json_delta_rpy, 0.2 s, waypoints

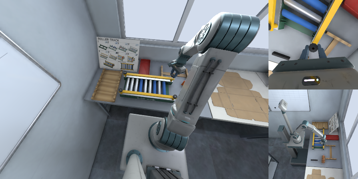R 539 -99 144, 0 0 -100, 85 52 0, 30. Base. Camera -8 159 732, 52 7 -85, 14 -99 0

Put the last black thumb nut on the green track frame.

{"arm": {"position": {"x": 0.0, "y": 0.1, "z": -8.1}, "rotation": {"roll": -0.1, "pitch": -0.2, "yaw": -0.1}, "grip": 0.00}}
